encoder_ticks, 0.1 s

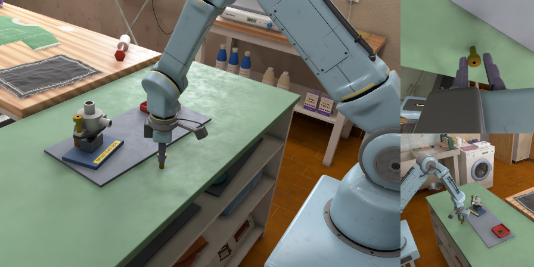R joints -4 44 0 112 -8 27 -37, 534 33 44, 0 0 -100, 57 -82 0, 27. Torso joints 480. Base. Camera 72 658 586, 43 -74 -52, -84 -54 9
2006,2551,2053,3326,1962,2356,1628,27,480,0,0,2048

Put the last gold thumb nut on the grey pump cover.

2004,2552,2051,3325,1961,2357,1629,16,480,0,0,2048
